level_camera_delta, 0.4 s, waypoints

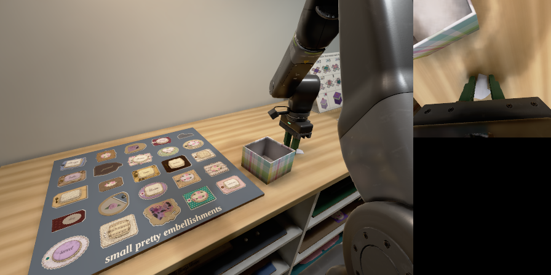R 293 391 600, 0 100 0, -24 0 97, 28. Base. Camera 403, -1 49 87, 100 1 0

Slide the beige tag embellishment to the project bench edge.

R567502509500552500500 B500500500
